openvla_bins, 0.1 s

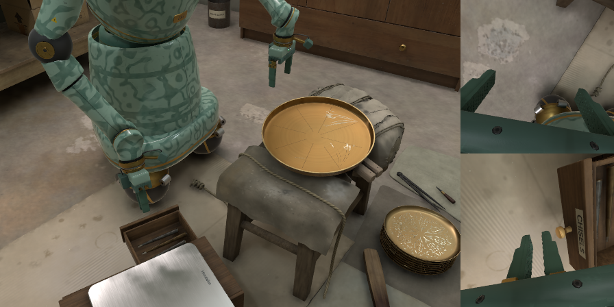R -245 151 1130, 15 91 38, 50 26 -83, 15. L 175 -270 1392, 0 79 61, -53 52 -67, 110. Camera 991, 0 -79 -61

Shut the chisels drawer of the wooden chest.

128 131 130 128 128 128 34 128 128 128 128 128 128 255
